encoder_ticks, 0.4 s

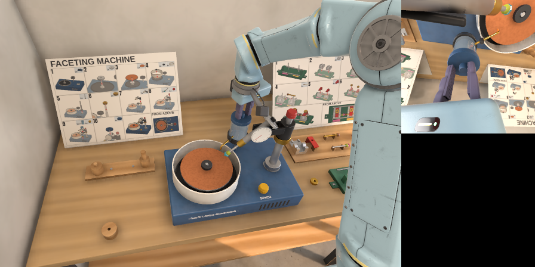R joints 97 24 17 101 -26 65 -26, 110 -480 224, 1 0 -100, 93 36 0, 25. Torso joints 477. Base. Camera 344 29 690, -16 -69 -71, -98 19 4
3151,2317,2243,3203,1755,2792,1757,25,477,0,0,2048

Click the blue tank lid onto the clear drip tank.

3152,2303,2243,3188,1752,2825,1740,25,477,0,0,2048
